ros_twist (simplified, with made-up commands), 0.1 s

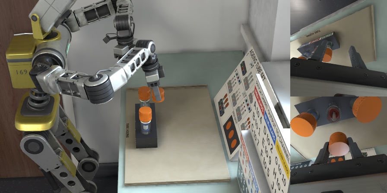R 468 -177 181, 21 0 -98, 1 100 0, 47. L 358 -18 206, 8 -6 -99, 59 81 0, 58. Base. Camera 409 -1763 1214, 0 84 -55, 100 -3 -3

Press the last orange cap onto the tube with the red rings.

right_twist: {linear: {x: -0.131, y: 0.007, z: 0.009}, angular: {x: 0.00, y: 0.00, z: 0.00}}
right_gripper: {position: 0.034}
left_twist: {linear: {x: 0.000, y: 0.000, z: 0.000}, angular: {x: 0.00, y: 0.00, z: 0.00}}
left_gripper: {position: 0.058}
cmd_vel: {linear: {x: 0.000, y: 0.000}, angular: {z: 0.00}}
